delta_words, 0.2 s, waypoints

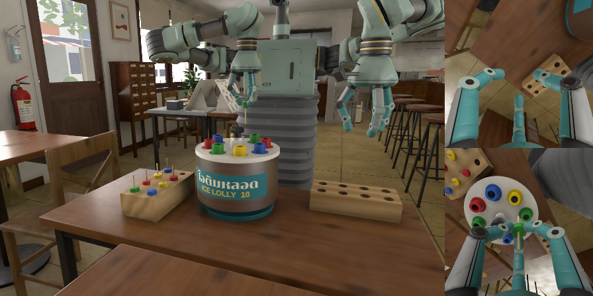R 73 90 919, -1 100 0, 100 1 9, 20, tips 0 -18 146, 16 9 146, -16 9 145. L 317 121 634, 0 100 0, -78 0 63, 56, tips 0 36 147, 31 -18 147, -31 -18 147. Base. Camera 1129, 0 25 97, 100 1 0

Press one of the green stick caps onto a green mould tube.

R right 31 down 18 near 4 tipaway 0 close 15t500515493i482488490m519490489 L right 0t500500500i500500500m500500500 B500500500
